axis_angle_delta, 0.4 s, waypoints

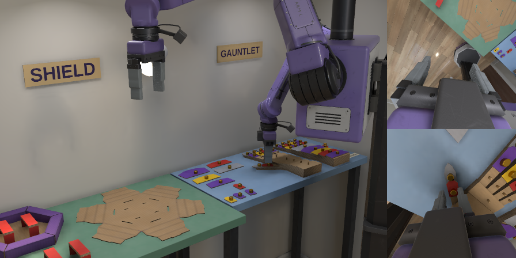R 356 -370 48, 0 0 -100, 40 -92 0, 30. L 445 382 467, 0 0 -100, 0 -100 0, 94. Base. Camera -135 1314 687, 42 -86 -28, -90 -44 -2

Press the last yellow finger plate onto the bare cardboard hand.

right position: 0.9 10.3 3.6; rotation: 0.00 -0.01 -1.00 15.0
left position: 0.0 0.1 0.0; rotation: -0.80 -0.55 0.23 0.1
base: 0.0 0.0 0.0
